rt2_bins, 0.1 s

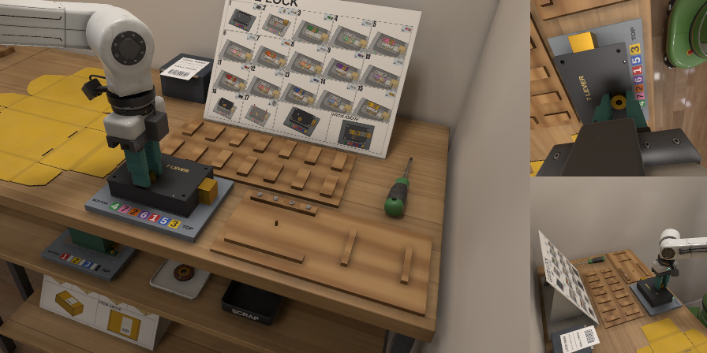R 624 111 923, 1 -4 -100, -100 -7 -1, 26. Base. Camera 155 -299 1368, 74 31 -60, 41 -91 4

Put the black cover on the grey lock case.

0 128 128 128 128 128 128 145 128 128 128
